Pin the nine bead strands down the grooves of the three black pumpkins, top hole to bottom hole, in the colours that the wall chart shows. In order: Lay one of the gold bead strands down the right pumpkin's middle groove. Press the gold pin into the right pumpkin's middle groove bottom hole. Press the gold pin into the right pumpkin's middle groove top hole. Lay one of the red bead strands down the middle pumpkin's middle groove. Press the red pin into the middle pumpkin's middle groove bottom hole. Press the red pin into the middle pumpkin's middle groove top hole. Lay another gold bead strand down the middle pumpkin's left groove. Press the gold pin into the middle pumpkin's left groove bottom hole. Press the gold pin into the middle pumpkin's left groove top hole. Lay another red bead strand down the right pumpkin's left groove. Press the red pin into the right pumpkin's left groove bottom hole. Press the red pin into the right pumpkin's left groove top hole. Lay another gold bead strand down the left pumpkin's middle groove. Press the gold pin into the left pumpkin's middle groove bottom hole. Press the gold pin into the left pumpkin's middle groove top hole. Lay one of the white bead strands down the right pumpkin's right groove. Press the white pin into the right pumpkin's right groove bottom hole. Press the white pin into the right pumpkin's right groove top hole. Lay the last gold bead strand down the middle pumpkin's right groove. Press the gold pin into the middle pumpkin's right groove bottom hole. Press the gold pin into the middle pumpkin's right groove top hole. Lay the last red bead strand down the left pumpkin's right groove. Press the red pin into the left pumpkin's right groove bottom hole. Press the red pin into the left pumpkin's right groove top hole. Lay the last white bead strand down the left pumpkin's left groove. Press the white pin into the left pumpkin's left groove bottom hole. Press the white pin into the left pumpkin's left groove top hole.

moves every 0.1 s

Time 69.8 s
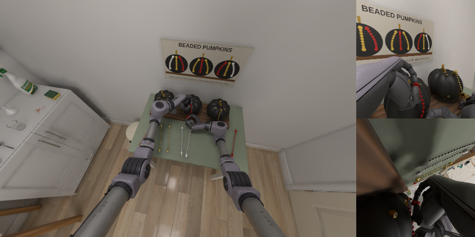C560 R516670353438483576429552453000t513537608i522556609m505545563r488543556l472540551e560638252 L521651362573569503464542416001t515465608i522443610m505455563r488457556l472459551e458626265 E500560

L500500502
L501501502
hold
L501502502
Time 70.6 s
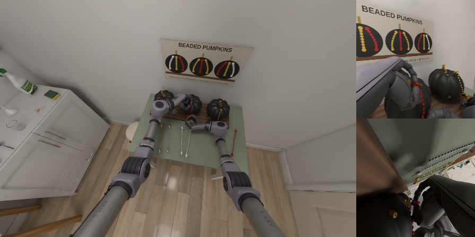C560 R516670353438483576428552453000t513536608i522556609m505545563r488543556l472540551e560638252 L521651362573569503464542416001t515465609i522444610m505455563r488457556l472459551e458626265 E500560

hold
hold
hold
Li499512493
L500499500t503485493i499513492
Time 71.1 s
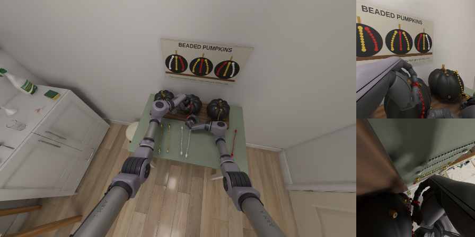C560 R515670353438483576428552453000t513536608i522556609m505545563r488543556l472540551e560638252 L521651362573569503464542416001t515465609i522444610m505455563r488457556l472459551e458626265 E500560

R501500501 L500498499
Lt503487494i499512493
Lt503488494i499510493
Lt503490495i499509494
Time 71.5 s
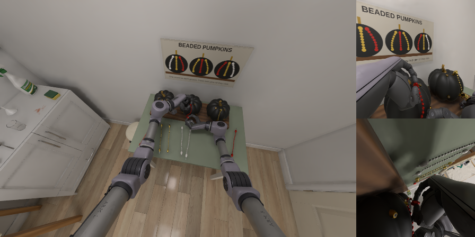C560 R516670353438483576428552453000t513536608i522556609m505545563r488543556l472540551e560638252 L521650362573569503464542416000t514465609i522444610m505455563r488457556l472459551e458626265 E500560

Lt503491496i499508495
Lt503493497i500507496
hold
hold
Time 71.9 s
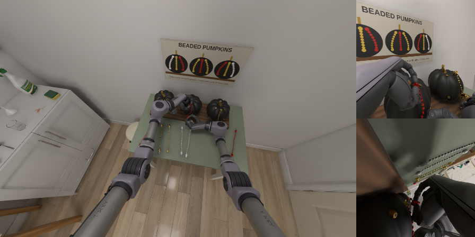C560 R516670353438483576428552453000t513536608i522556609m505545563r488543556l472540551e560638252 L521650362573569503464542416001t514465609i522444610m505455563r488457556l472459551e458626265 E500560

Rt504512494i499488493m500500501r500500501 Lt502493497i500506497m500500501r500500501l500501501
Rt504504497i500496497m500499505r500498504l500499503 Lt502499498i500500498m500501505r500501504l500502504
Rt503495500i501505500m500499509r500498508l500499506 Lt501504499i500494499m500502508r500502508l500501506
Rt503492501i501509501m500501508r500499507l501498507 Lt501507500i501492500m500500506r500501507l501502507
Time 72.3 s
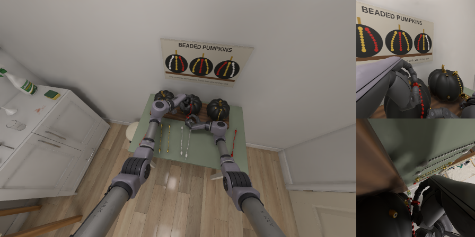C560 R516670353438483576428552453002t515534608i522559609m505544569r489541561l473539555e560638252 L521650362573569503464542416003t515467608i522441609m505457569r489459561l473461555e458626265 E500560

Rt502492501i501509501m500500506r500499506l500499506 Lt501507501i501492501m500500506r500501506l500501505
Rm500500504l500499503 Li500496501m500500505l500501503
Rt500498500i500501500r500499502 Lt500501500i500499500r500501502
hold
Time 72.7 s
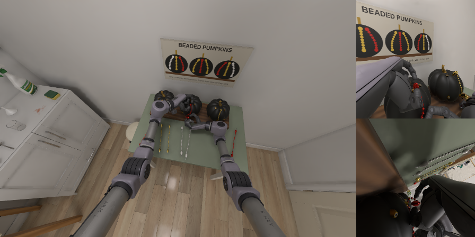C560 R516670353438483576428552453012t516528608i523566609m505544574r489540566l473538559e560638252 L521650362573569503464542416011t516472609i523435610m505457574r489460566l473462559e458626265 E500560

R500499500499501500500 L500499500501500501500
R499499499497504501500 L500498499504501503500
R499499496495507503500 L499496498507502507500
R499499493492510504500 L498493497510502510500
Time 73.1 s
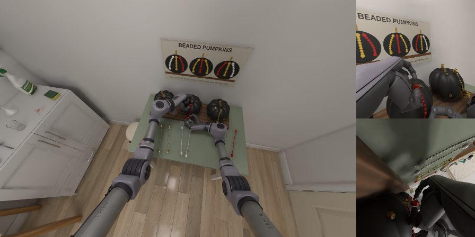C560 R516669352445486582424547456012t516528608i523565609m505544574r489540566l473538559e559640248 L520649362567573508460546421011t515472608i522435610m505457574r489460566l473462559e459627264 E500560

R499498492490512505500 L497492497512502511500
R499498491490513505500 L496492498513503512500
R500497492491513505500t500501500 L494493503513503512500
R501497495490514505500 L492494507513503513500
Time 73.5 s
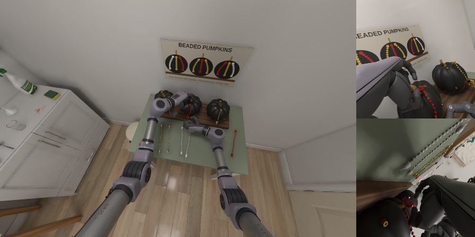C560 R516669349463496593413535466011t516528608i523565609m505544574r489540566l473538559e557647236 L518646362554582521448552432011t515472608i522435610m505457574r489460566l473462559e459629261 E500560

R502497498490514505500 L490494511513503513500
R502496500490514506500 L488494513514503513500
R503496501490513505500 L488499516513503512500
R504496500490513505500 L489507521513503512500
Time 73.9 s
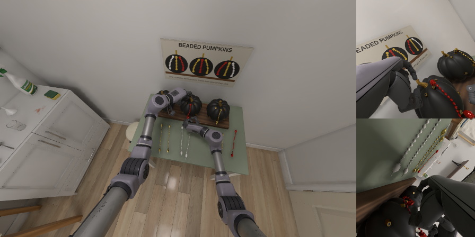C560 R518667349483509598405524481011t516529608i523565609m505544574r489540566l473538559e554649230 L512645369539585536435553446011t515472608i522435610m505457574r489460566l473462559e457627264 E500560

R504496501490514505500 L492514525513503512500
R503497500490513505500 L494518524513502512500
R503496501490513505500 L496516518512502511500
R503497501489513505500 L499510511509501509500
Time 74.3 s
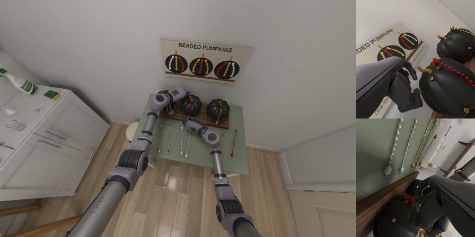C560 R521666350502524597401515498011t516529608i523565609m505544574r489540566l473538559e552650226 L509652379527582550424550458011t515472608i522435610m505457574r489460566l473462559e457620271 E500560

R502499501489513505500 L500504505505501505500
R501500500490513505500 L500502501502500502500
R500500500491512505500 L500502500
R500500500493509504500 L500506500
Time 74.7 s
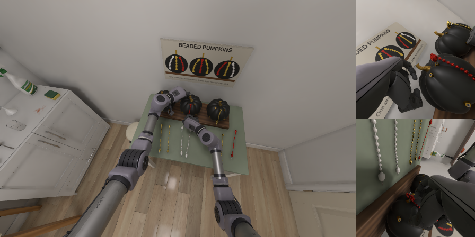C560 R522667349517538591401508515011t516529608i523565609m505544574r489540566l473538559e550650226 L509653380524582552422549460011t515472608i522435610m505457574r489460566l473462559e457619271 E500560

R500500502496506502500 L500508499
R500502504498502501500 L500508498
R501503505 L500507498
R502503506 L500504499
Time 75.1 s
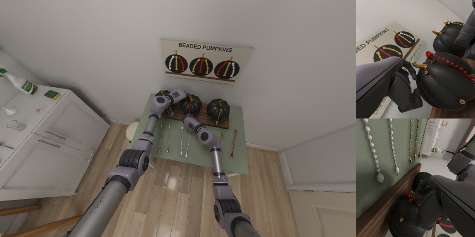C560 R522668351519541589402507518010t516529608i522563608m505544574r489540566l473538559e550650227 L509656380524581553423549460011t515472608i523435609m505457574r489460566l473462559e458619271 E500560

R501502508 L500504498
R501503509i500502503
R502503509i500504505 L501504499
R504503509 Li500502500
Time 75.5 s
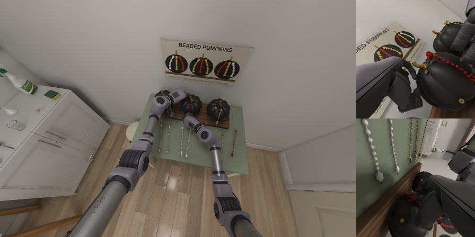C560 R522668353519541589402507517009t516529608i522562607m505544574r489540566l473538559e550649229 L509656379524581553423549460012t515472608i523434609m505457574r489460566l473462559e458619271 E500560

R503503508i501506505
Ri501506506 Li500503500
R503501504i501507507 L502502500
R503499499i501508507 L502500500
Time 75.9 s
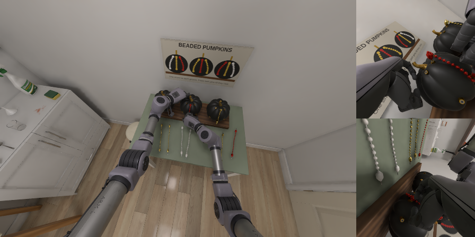C560 R522668352518541589402507517009t516529608i522562608m505544574r489540566l473538559e550649229 L509655380524581553423549460011t515472608i523435609m505457574r489460566l473462559e458619271 E500560

R501496491i501508507 L502494499500502502500i500503500
R498492482i501507505 L502484496501504504500
R495491479 L503479493502506506500i500499500
R496493483i500497497 L504483488501509508500
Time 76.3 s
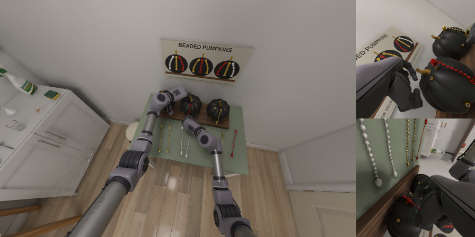C560 R521665345519541589402507518013t516529608i523570614m505544574r489540566l473538559e549651223 L510649377522582552417544466010t515472608i522437609m505457574r489460566l473462559e457620270 E500560

R498496490i500495496 L506487485501511510500
R500498496i500495496 L506490483502511511500
L505493483502511511500
L505496483502512511500
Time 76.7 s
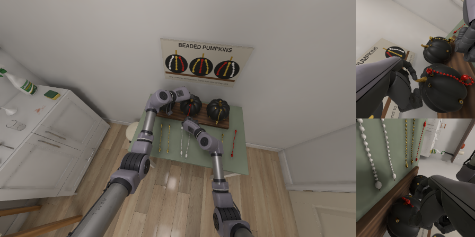C560 R521664343519541589402507518011t516529608i522565610m505544574r489540566l473538559e548651220 L512645370517584552406530482010t515472608i522436609m505457574r489460566l473462559e458622268 E500560

L505499483502512511500
L506503483501511511500
R500500500 L505504486501509509500
L504504489501508507500
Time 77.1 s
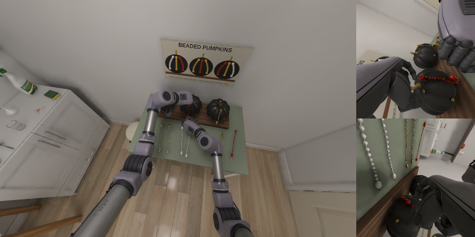C560 R521664343519541589402508518010t516529608i522564610m505544574r489540566l473538559e548651220 L514646364513584552402517496010t515472608i522436609m505457574r489460566l473462559e461623267 E500560

L502503494500505505500
L501501498
hold
hold
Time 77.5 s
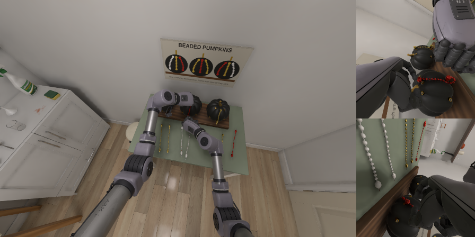C560 R521664343519541589402507518010t516529608i522564610m505544574r489540566l473538559e548651220 L515647362511585552401513501010t515472608i522436609m505457574r489460566l473462559e461623267 E500560

L500504501
L501507503
L501507503
L501506503
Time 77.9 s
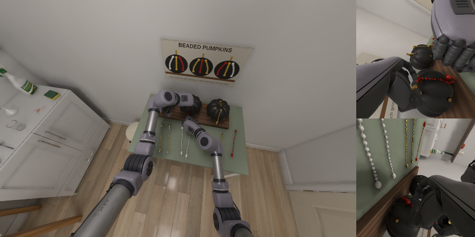C560 R521664343519541589402507518010t516529608i522564610m505544574r489540566l473538559e548651220 L515649363512585552401513501010t515472608i522437608m505457574r489460566l473462559e461623267 E500560

L501506503i500498502
L501507503
L501508503i500496504
L501509503
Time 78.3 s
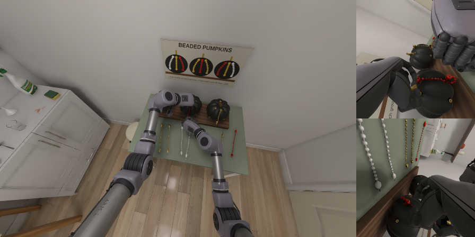C560 R521664343519541589402507518010t516529608i522564610m505544574r489540566l473538559e548651220 L516650364512585552401513501010t515472608i522438608m505457574r489460566l473462559e461622268 E500560

L500509503i500495504
L500507503i500495505
Li500494505
Li500493506
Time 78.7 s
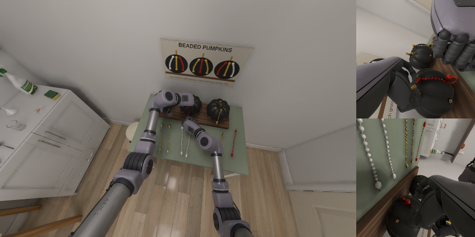C560 R520664343519541589402507518010t516529608i522564610m505544574r489540566l473538559e548651220 L516650364513585552401514501009t515472608i522438607m505457574r489460566l473462559e461621268 E500560

Li501492506
Li501491507
L498503499
L497498496i501490507
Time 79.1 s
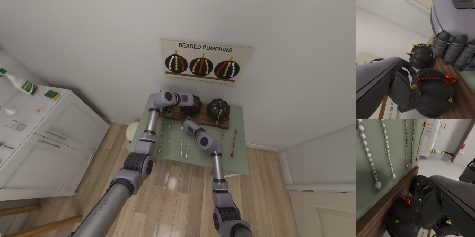C560 R520664343519541589402507518010t516529608i522564610m505544574r489540566l473538559e548651220 L515650363512585552401513501011t515472608i522436610m505457574r489460566l473462559e461622268 E500560

L497493494
L498488492
L498483492i500498500
L498481494i500505497
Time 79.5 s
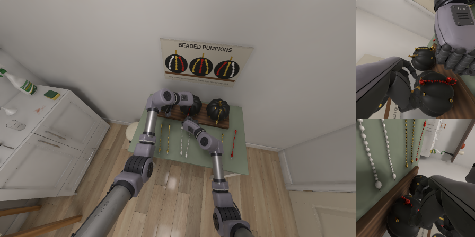C560 R521664343519541589402507518010t516529608i522564610m505544574r489540566l473538559e548651220 L514644360511585552401513501014t515472608i523429614m505457574r489460566l473462559e462624266 E500560

L499484496i499506496
L500489497i500505497
hold
L500499500i500501499
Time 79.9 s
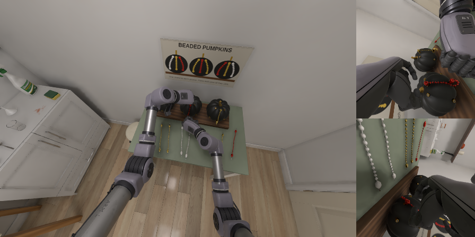C560 R521664343519541589402507518010t516529608i522564610m505544574r489540566l473538559e548651220 L514640359511585552401513501011t515472608i523435610m505457574r489460566l473462559e462624266 E500560

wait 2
B499501501
B494508507
B486521518
B479532527
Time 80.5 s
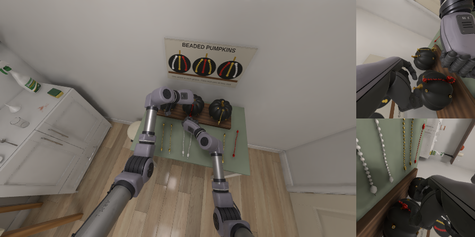C560 R518663341517541590402508516010t516529608i522564610m505544574r489540566l473538559e547651218 L511639357510585552401513499011t515472608i523435609m505457574r489460566l473462559e460624262 E500560

B476535530
B478530526
B486519516
hold
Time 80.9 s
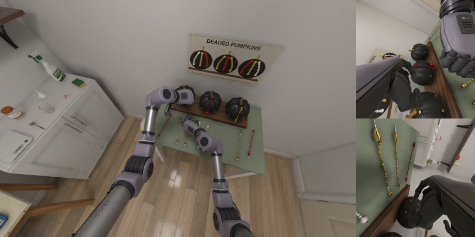C560 R515670343518541589402507517010t516529608i522564610m505544574r489540566l473538559e545657220 L509645358511585552401513499011t515472608i523435609m505457574r489460566l473462559e458629264 E500560

hold
hold
hold
hold
